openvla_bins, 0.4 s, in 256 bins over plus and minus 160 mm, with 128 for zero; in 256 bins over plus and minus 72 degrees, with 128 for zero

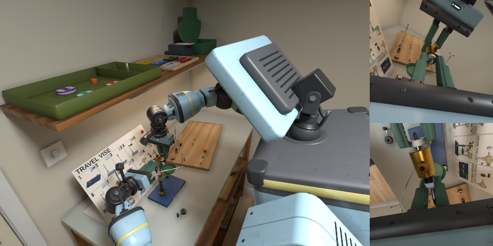R -97 148 904, 7 85 53, -88 -20 44, 13. L -136 173 837, 48 -44 76, 84 -3 -55, 19. Base. Camera 782, -4 -88 -48

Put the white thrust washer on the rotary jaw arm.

128 128 128 128 128 128 0 129 127 129 128 128 128 0 128 128 128
